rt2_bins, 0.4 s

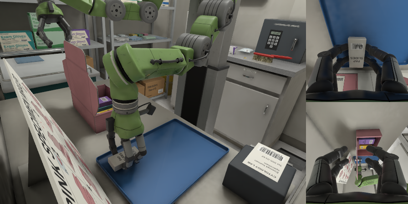R 620 -187 1130, 1 48 -88, -100 2 0, 44, tips 18 -30 146, 18 30 146, -18 30 147, -18 -31 146. L 621 310 911, 0 0 -100, 3 100 0, 34, tips 18 24 146, 18 -26 146, -18 -26 146, -18 24 146. Base. Camera 823 639 1279, -59 -67 -46, -77 64 5

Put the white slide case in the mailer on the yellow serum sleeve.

0 128 128 128 128 128 128 166 128 128 128 128 128 128 128 128 128 128 128 128 105 95 175 128 128 128 216 128 128 128 128 128 128 128 128 128 128 128 128 128 128 128
